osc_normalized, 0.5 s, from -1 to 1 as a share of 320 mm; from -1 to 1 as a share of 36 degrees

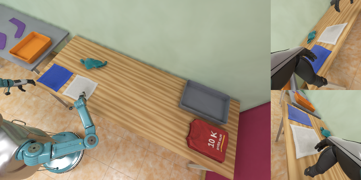R 512 -180 135, 2 1 -100, 80 61 2, 75, tips 15 2 125, 21 92 126, 4 92 125. L 407 299 162, 2 -1 -100, -93 36 -2, 74, tips 15 -2 124, 21 -92 125, 4 -92 126. Base. Camera 251 -697 1296, 43 11 -90, 40 -91 8

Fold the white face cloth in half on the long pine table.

[-0.019, 0.039, 0.023, 0.034, -0.058, -0.237, -0.56, 0.000, 0.000, 0.000, 0.000, 0.000, 0.000, 0.000, 0.000, 0.000, 0.079, -0.192, -0.003, -0.019, -0.069, 0.111, -0.56, 0.000, 0.000, 0.000, 0.000, 0.000, 0.000, 0.000, 0.000, 0.000, 0.000, 0.000, 0.000]
